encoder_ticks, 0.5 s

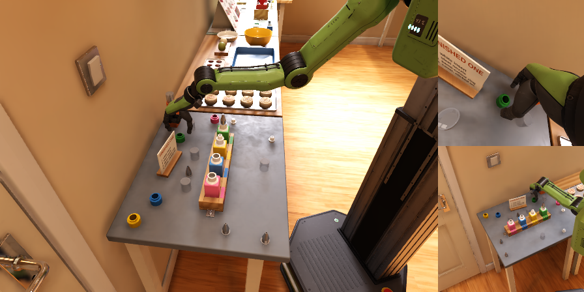R joints 29 17 64 -60 25, 632 -347 51, 0 0 -100, 88 -48 0, 39, tips 15 10 124, 15 84 126, 6 43 74, -10 41 66. Torso joints 803. Base. Camera 698 462 657, -19 -73 -65, -96 27 -2
2375,2239,2781,1364,2331,39,15,10,124,15,84,126,6,43,74,-10,41,66,803,0,0,2048

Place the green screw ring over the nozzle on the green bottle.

2373,2239,2777,1374,2331,39,15,10,124,16,84,126,6,43,74,-10,41,66,803,0,0,2048
